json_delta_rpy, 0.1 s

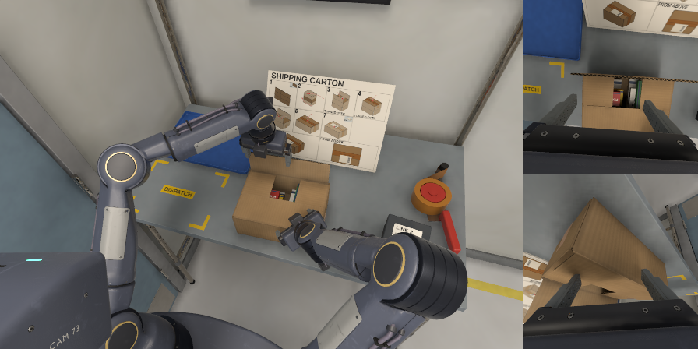R 481 -84 972, 53 40 -74, -74 65 -18, 100. L 601 25 1096, 18 4 -98, 2 -100 -4, 110. Base. Camera 35 -226 1832, 54 27 -79, 32 -94 -10

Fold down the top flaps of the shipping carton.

{"right": {"position": {"x": -0.1, "y": 0.4, "z": 0.1}}, "left": {"position": {"x": 16.8, "y": 9.5, "z": 2.9}, "rotation": {"roll": 0.7, "pitch": -3.2, "yaw": -0.1}}}
